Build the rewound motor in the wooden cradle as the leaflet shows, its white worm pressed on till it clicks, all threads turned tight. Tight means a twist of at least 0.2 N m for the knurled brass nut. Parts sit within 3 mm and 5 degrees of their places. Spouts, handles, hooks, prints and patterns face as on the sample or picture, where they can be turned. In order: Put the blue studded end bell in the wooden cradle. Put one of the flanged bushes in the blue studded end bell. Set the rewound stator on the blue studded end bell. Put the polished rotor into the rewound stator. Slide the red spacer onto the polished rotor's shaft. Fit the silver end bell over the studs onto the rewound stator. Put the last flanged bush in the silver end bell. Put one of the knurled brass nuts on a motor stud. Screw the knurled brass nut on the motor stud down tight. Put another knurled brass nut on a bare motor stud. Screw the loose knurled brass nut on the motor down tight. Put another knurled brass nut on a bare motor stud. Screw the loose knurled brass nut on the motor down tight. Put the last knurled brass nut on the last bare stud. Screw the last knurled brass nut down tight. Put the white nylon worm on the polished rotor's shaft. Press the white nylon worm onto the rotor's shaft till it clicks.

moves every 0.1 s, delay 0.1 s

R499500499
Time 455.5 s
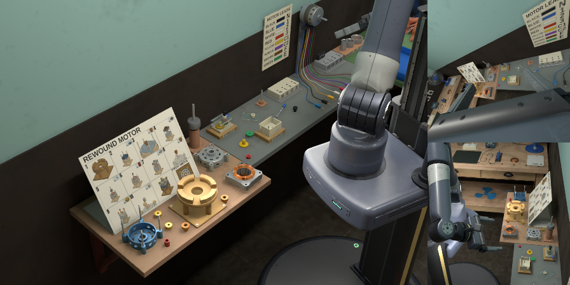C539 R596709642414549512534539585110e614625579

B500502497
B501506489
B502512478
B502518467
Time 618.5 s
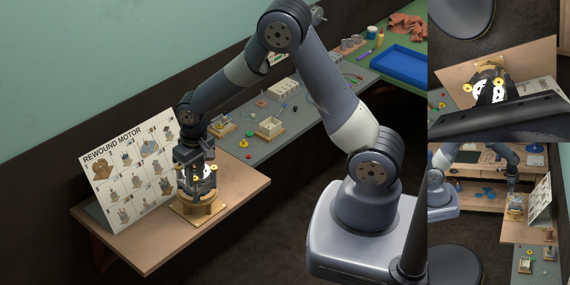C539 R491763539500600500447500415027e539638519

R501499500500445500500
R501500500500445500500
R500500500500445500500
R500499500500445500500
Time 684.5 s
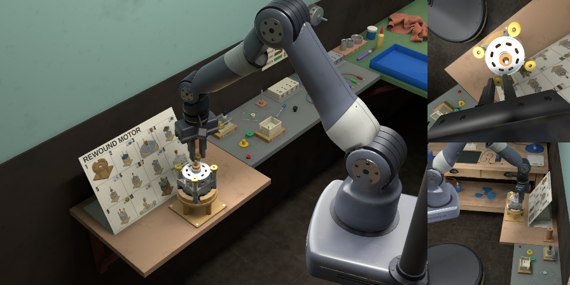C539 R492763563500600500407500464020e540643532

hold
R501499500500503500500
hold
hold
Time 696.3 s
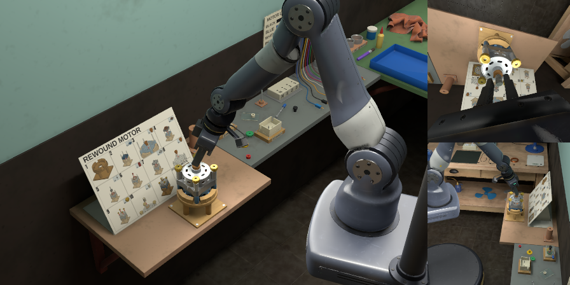C539 R492756551465593509474500404024e552631522

hold
R498495501
R496490502
R495488502
R495490502
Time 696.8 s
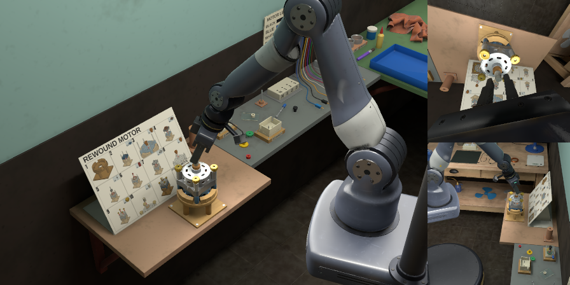C539 R490753552465593509474500404024e553630521

R497494501
hold
hold
R501499500500500500476
hold
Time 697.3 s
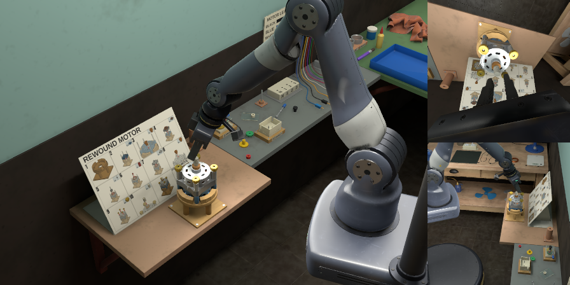C539 R489751552465593509474500404023e554629520

hold
hold
hold
hold
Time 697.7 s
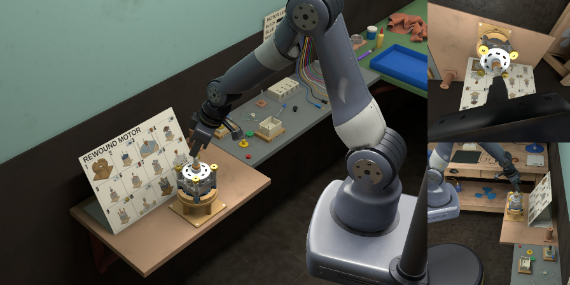C539 R489751552465593509474500404000e554629520

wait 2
R500503500
R500506500
R501508500
R502510499
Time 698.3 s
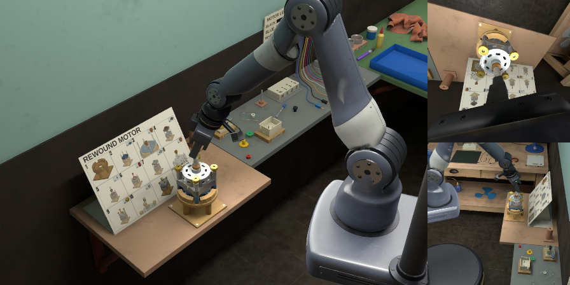C539 R489752552465593510474500404000e553630521

R502514499
R503518499
R503519499
R503519498
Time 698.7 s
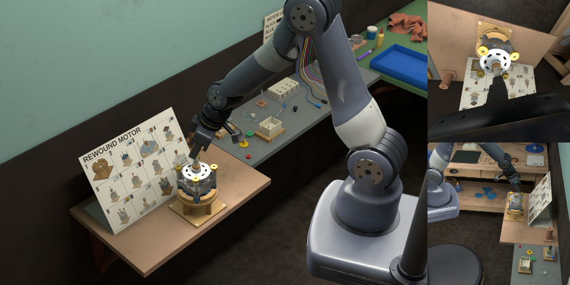C539 R489753552463592510474500404000e553630521

hold
hold
R502512499
R502503499
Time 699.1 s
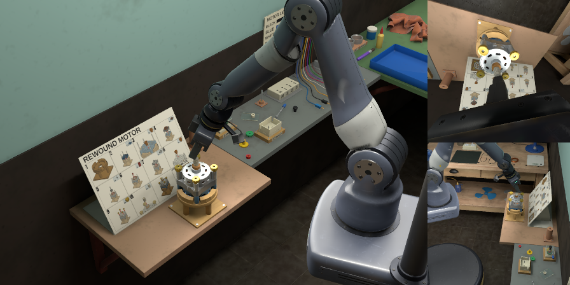C539 R489753552463592510474500404000e553630521

R501488500
R502473499499500499540
R509468492500500500540
R517474484500500500540
